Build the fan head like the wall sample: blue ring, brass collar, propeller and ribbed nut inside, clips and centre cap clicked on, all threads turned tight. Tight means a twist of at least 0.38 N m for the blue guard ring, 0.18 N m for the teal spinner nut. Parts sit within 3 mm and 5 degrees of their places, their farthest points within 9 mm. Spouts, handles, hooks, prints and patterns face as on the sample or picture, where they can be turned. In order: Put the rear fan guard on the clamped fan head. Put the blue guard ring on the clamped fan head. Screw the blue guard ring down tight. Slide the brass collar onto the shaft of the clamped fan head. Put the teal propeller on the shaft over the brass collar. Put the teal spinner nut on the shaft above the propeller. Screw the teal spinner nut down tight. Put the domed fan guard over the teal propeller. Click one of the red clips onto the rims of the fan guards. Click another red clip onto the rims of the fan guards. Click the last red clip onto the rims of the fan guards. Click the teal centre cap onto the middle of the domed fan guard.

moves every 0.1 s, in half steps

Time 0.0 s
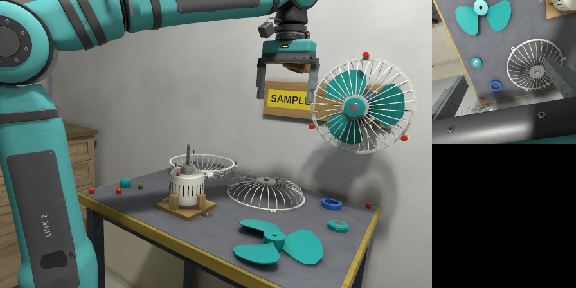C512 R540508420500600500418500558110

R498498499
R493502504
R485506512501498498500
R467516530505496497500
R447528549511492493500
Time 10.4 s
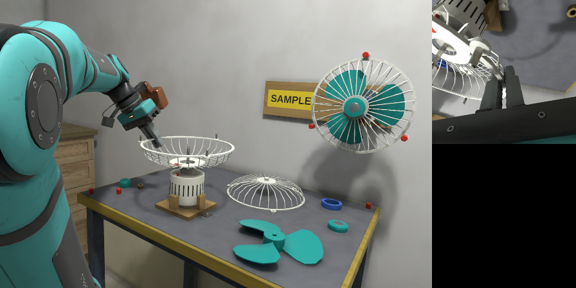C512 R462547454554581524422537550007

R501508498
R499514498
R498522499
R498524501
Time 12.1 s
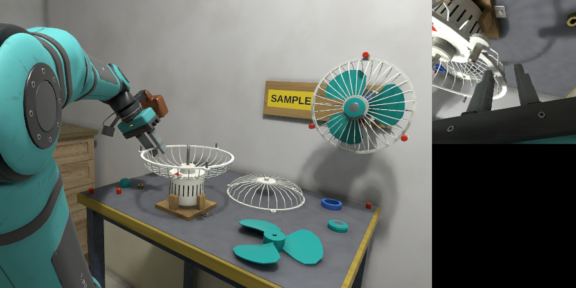C512 R462552454554581523422538550030

R478444512
R481436515504506501500
R494436516511518501500
R512448515515530502500
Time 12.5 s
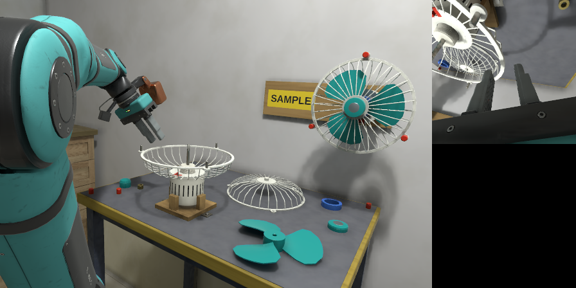C512 R460543456554581523423536553030

R531462515519538501500
R545474513519542503500
R555484512521542501500
R565488510521542501500
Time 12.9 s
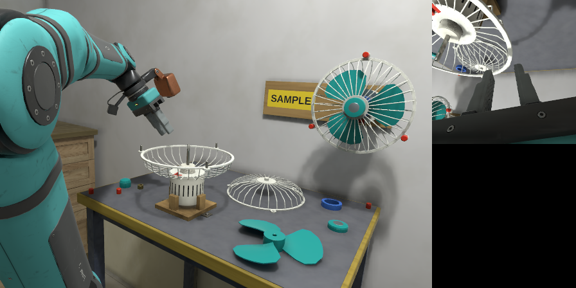C512 R468538459558580519439527575030

R573494509520542499500
R584498511520542497500
R592502511519544495500
R601504512517544495500
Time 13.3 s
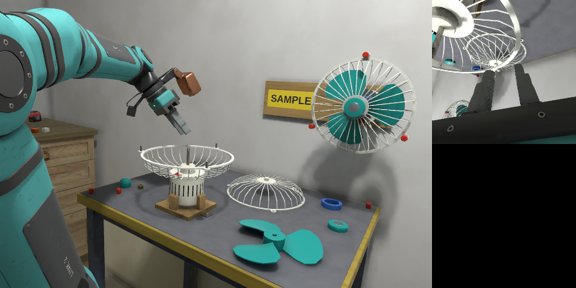C512 R482538461562577513460517590030

R611508512517544493500
R621512513514542492500
R629514511514542490500
R636518511512542491540
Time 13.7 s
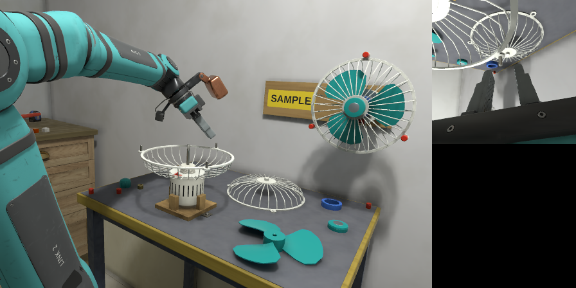C512 R499539463566575504481511598030

R637524509510540489540
R635532507508540490532
R632540506506538490500
R632544504504538491500
